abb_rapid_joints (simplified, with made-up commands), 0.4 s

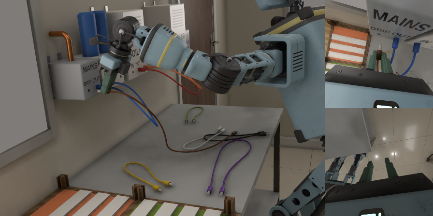R joints 129 76 -88 129 -79 98 -152, 370 -340 230, 0 1 -100, 44 -90 -1, 35. L joints 115 98 -57 68 82 -93 -10, 337 794 342, 43 17 -89, 38 -92 0, 15. Torso joints 410. Base. Camera -659 1493 613, 70 -66 -28, -70 -71 -7
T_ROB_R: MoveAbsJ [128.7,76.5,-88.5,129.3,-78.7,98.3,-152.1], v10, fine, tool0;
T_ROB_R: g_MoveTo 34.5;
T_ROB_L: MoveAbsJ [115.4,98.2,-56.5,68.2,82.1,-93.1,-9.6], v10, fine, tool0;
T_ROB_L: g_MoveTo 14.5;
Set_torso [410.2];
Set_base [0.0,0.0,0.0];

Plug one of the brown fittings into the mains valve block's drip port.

T_ROB_L: MoveAbsJ [115.4,98.2,-56.5,68.2,82.1,-93.2,-9.6], v10, fine, tool0;
T_ROB_L: g_MoveTo 0.0;
Set_base [0.1,-0.1,0.0];
